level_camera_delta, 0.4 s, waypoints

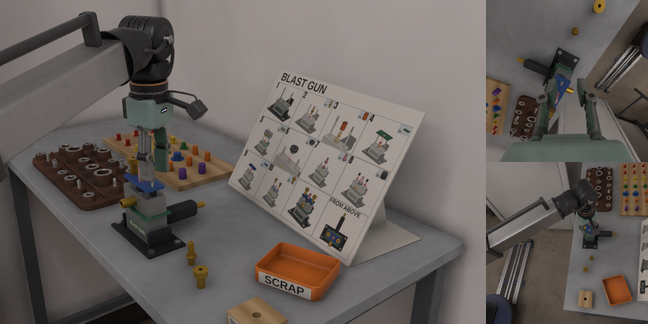R -155 358 856, 0 100 0, -40 0 -92, 36. Camera 522, 0 37 93, 100 -1 0

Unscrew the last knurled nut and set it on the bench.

R450470570500603500500
